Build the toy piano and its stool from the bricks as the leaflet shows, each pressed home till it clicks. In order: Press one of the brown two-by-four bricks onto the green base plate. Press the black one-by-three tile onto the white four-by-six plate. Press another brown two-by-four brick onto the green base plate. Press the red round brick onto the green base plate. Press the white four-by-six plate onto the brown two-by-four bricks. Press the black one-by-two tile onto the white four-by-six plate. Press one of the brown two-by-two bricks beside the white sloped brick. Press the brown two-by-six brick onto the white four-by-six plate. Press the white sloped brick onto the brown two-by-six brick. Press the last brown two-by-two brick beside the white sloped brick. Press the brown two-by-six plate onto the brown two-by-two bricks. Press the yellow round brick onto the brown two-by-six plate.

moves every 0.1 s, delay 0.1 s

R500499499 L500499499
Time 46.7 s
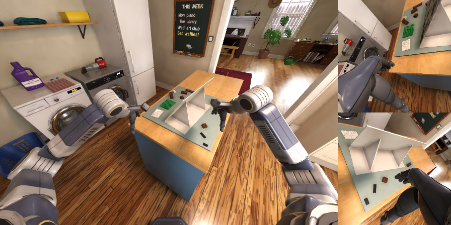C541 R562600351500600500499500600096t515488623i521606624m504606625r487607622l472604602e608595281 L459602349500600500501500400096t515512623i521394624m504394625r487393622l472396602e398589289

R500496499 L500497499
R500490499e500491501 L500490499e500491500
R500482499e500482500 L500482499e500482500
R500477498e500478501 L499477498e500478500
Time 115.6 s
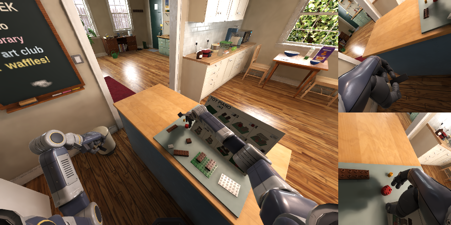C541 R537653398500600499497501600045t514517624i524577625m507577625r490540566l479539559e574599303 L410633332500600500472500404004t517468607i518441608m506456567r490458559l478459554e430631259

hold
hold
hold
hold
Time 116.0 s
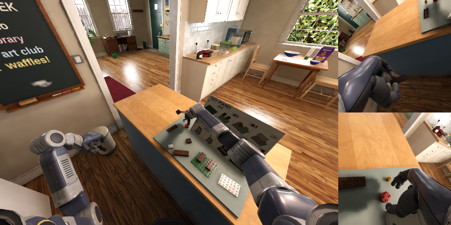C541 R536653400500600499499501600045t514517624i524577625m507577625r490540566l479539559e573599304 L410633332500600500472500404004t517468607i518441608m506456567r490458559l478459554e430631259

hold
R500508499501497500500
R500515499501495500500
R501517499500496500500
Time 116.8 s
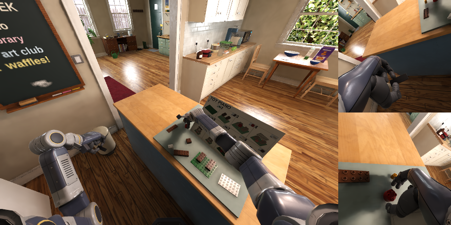C541 R536663400500600500494500600045t514517624i524577625m507577625r490540566l479539559e570602303 L410633332500600500472500404004t517468607i518441608m506456567r490458559l478459554e430631259

R500502499
hold
Rt501504500i500496500m500497500
Rt501505500m500496500
Ri500495500
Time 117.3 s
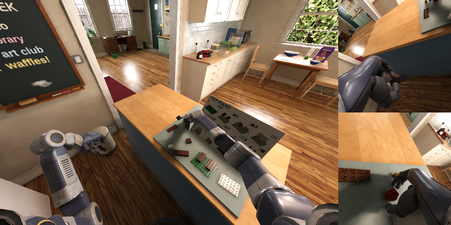C541 R536664400500600500494500600042t515518624i524575625m507576625r490540566l479539559e570602303 L410633332500600500472500404004t517468607i518441608m506456567r490458559l478459554e430631259

Rt500504500i500496500m500496500
Rt500503500i500496500m500496500
Rt500503500i500496500
Rt500503500i500496500m500496500
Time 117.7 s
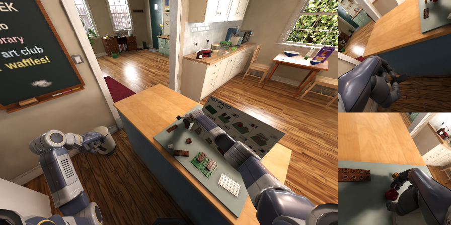C541 R536664400500600500494500600032t515523624i524570625m507571625r490540566l479539559e570602303 L410633332500600500472500404004t517468607i518441608m506456567r490458559l478459554e430631259

Rt500503500i500496500m500496501
Rt500504500i500496500
Rt500499500i500501500m500499500
Rt500508498i499497499m499497498r500500499
Rt501516496i499493498m499493497r500500497l500500498
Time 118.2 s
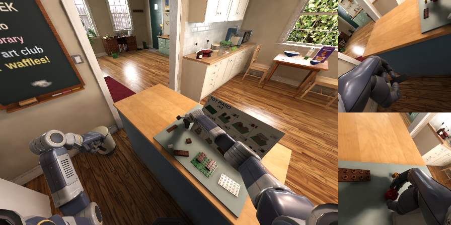C541 R536664401500600500494500600028t515524624i524567625m507568625r490540566l479539559e570602303 L410633332500600500472500404004t517468607i518441608m506456567r490458559l478459554e430631259

R501497498t502523493i498489497m499490496
R501488498r500500497l501500497
R501478499i498488497m500490497r500500497
R500471499i499488497l501501498
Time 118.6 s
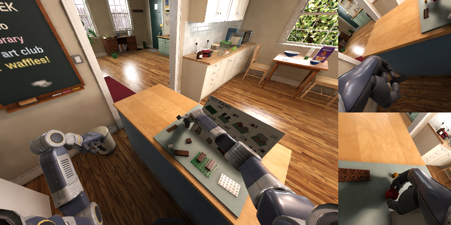C541 R536662400500600500494500600024t515527624i523567625m506567625r490540563l479540557e571601302 L410633332500600500472500404004t517468607i518441608m506456567r490458559l478459554e430631259

R500471499t501520494r500500497l500500498e507490504
R500482499m500490496l500500498e504491504
R500494499r500501497l500500498
hold
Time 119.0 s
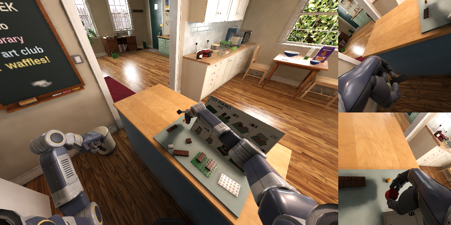C541 R536651400500600500494500600024t515527624i524566625m506567625r490540559l479540554e574598304 L410633332500600500472500404004t517468607i518441608m506456567r490458559l478459554e430631259

Rr500501498l500501498
R501499496500499500500
R502499484500495500500
R504500471501490500500r500501499l500501499
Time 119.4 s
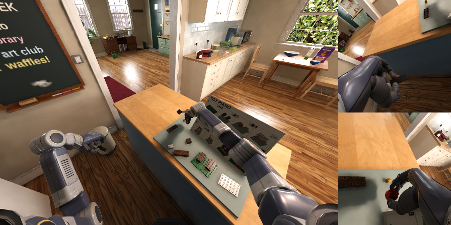C541 R536651399500600500492500600024t515527624i524566625m506567625r490541557l478541552e577600302 L410633332500600500472500404004t517468607i518441608m506456567r490458559l478459554e430631259

R507500459500486500500
R508500451500484500500e530520467
R508500448500483500500r500502499
R507500448499482500500
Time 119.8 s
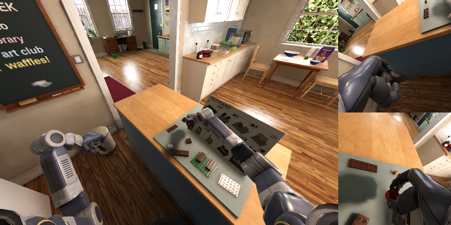C541 R539651384501600501474499597024t515527624i524566625m506567625r490542556l478542551e586607291 L410633332500600500472500404004t517468607i518441608m506456567r490458559l478459554e430631259

R507501449499482500500
R507501449499482500500e517513463
R507500449499482500500e515510463
R507500448499482500500e511509462
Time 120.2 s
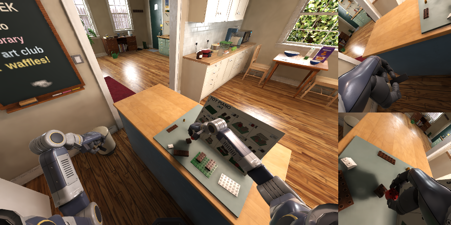C541 R542651362500600502450499586024t515527624i524566625m506567625r490543556l478542551e595615273 L410633333500600500472500404004t517468607i518441608m506456567r490458559l478459554e429631259

R507501448499482501500e508509462
R507501448499482501500e506507462
R507500449499482500500
R507501450498483500500
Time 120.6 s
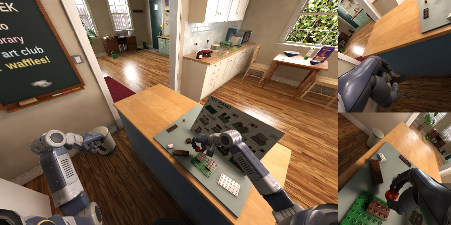C541 R545651337499600502426498568024t515527624i524566625m506567625r490543556l478542551e599620251 L410633333500600500472500404004t517468607i518441608m506456567r490458559l478459554e429631259

R506506459498486500500
R504511470499489500500
R502517483
R500519494499498500500
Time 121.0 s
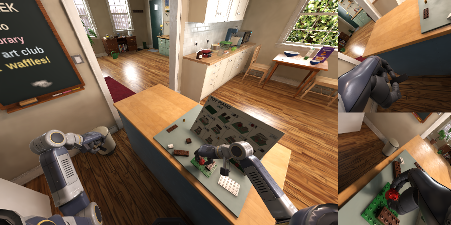C541 R547655322499600501415499553024t515527624i524566625m506567625r490543556l478542551e598622240 L410633333500600500472500404004t517468607i518441608m506456567r490458559l478459554e429631260

R500512498
hold
hold
hold
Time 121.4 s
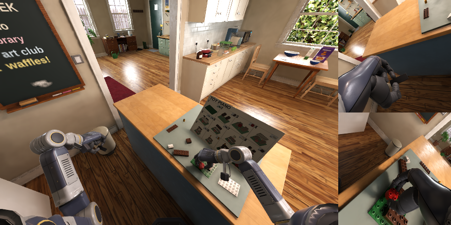C541 R547659321499600500414499552024t515527624i524566625m506567625r490543556l478542551e597622239 L410633333500600500472500404004t517468607i518441608m506456567r490458559l478459554e429631260

hold
R500502499
R501503499500499499500
R501503499
R500503499
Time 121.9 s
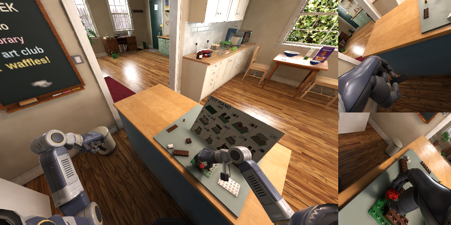C541 R547660321500600500414500551024t515527624i524566625m506567625r490543556l478542551e597622239 L410633333500600500472500404004t517468607i518441608m506456567r490458559l478459554e429631260

R500503499
R500503499
hold
hold
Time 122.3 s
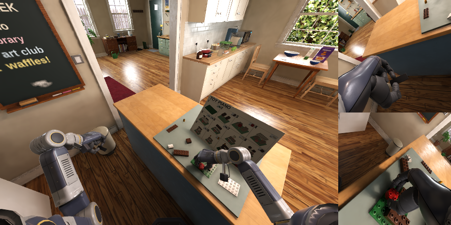C541 R547661321500600500414500551024t515527624i524566625m506567625r490543556l478542551e597622239 L410633333500600500472500404004t517468607i518441608m506456567r490458559l478459554e429631260

R500501499
hold
R500501499
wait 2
R500504499
R500507499
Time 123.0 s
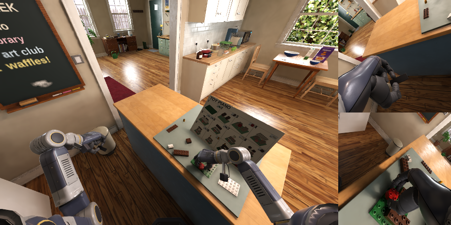C541 R547662321500600500414500551024t515527624i524566625m506567625r490543556l478542551e596622239 L410633333500600500472500404004t517468607i518441608m506456567r490458559l478459554e429631260

R500508499t503521494
R500509499
R500510499
R501511499
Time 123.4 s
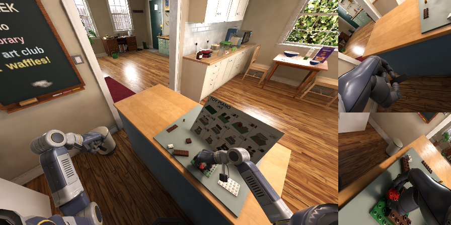C541 R547663321500600501414500551024t514527624i524565625m506566624r490543556l478542551e596623239 L410633333500600500472500404004t517468607i518441608m506456567r490458559l478459554e430631260

R501511499
hold
R501508499
R501504499
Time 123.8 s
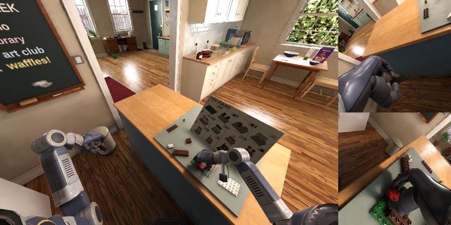C541 R547663322500600501414500551024t514527624i524565625m506566624r490543556l478542551e596623239 L410634333500600500472500404004t517468607i518441608m506456567r490458559l478459554e430631260

R501502499
R501500499
hold
R500500499
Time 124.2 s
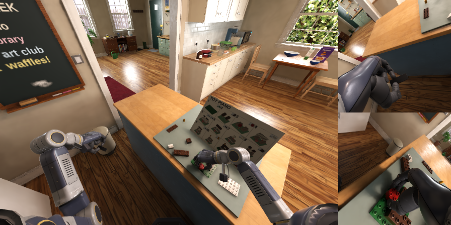C541 R547663321500600500414500551024t515527624i524565625m506566624r490543556l478542551e596622239 L410633333500600500472500404004t517468607i518441608m506456567r490458559l478459554e429631260

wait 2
Rt501511498i499495499m500495499
Rt500500499i500499500m500499500
Rt500499500i500501500m500501500
Rt500498500i500503500m500503500
Rt500497500i500504500m500504500
Rt500496500i500506500m500505500r500499502l500499501
Rr500496503l500500503
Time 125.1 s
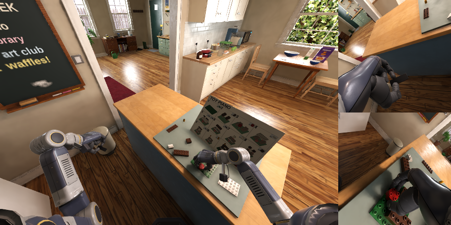C541 R547663321500600500414500551032t514523624i524569625m506570625r490543556l478542551e596623238 L410633333500600500472500404004t517468607i518441608m506456567r490458559l478459554e429631260

Rt501498500i499503500m500502501r500499505l500499504
Rr500499503l501497504
Rr500501505l501498505
Rr500499505
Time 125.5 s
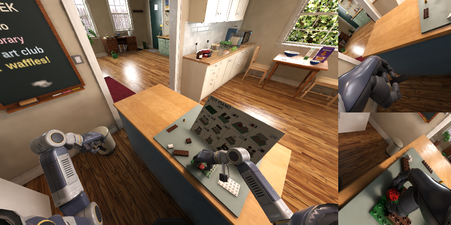C541 R547663321500600500414500551037t515520624i524573625m506573625r490541561l478539556e596623238 L410633333500600500472500404004t517468607i518441608m506456567r490458559l478459554e429631260

hold
R500494499l500500502
R500484499r500500501
R500476499
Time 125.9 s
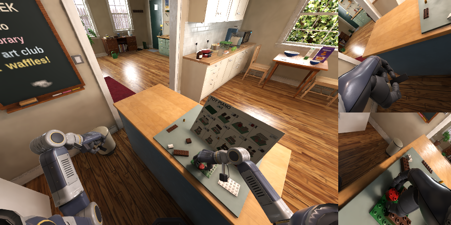C541 R547662321500600500414500551038t515520624i523573625m506573625r490540565l478539559e596622239 L410633333500600500472500404004t517468607i518441608m506456567r490458559l478459554e429631260

R500472499e511492509
R500473499
R500476499
R500483499
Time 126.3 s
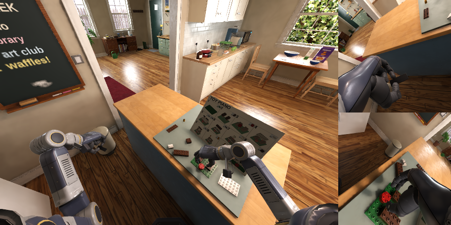C541 R547649321500600500414500551038t515520624i523573625m506573625r490540566l478539560e601619243 L410633333500600500472500404004t517468607i518441608m506456567r490458559l478459554e429631260

R501492499
hold
hold
hold
